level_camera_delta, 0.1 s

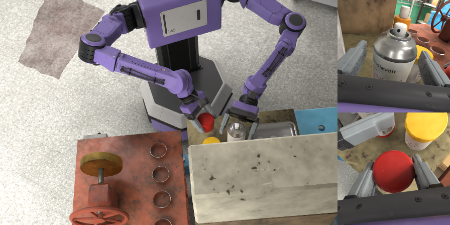R 9 1377 799, 44 83 -35, -63 0 -78, 65. L 111 1357 731, -41 9 -91, -91 0 41, 94. Camera 1462, -8 85 52, 100 10 0

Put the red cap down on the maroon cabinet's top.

R500502500500500500490 L501499502500500500500
